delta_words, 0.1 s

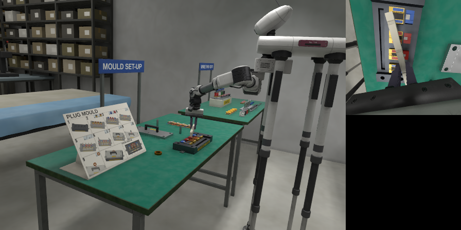R 154 419 1532, -1 100 1, -98 -1 18, 13. Base. Camera 523, 1 22 98, 100 -6 0

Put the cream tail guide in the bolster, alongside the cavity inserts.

R left 1 near 1 tipaway 0 close 13 B495484500
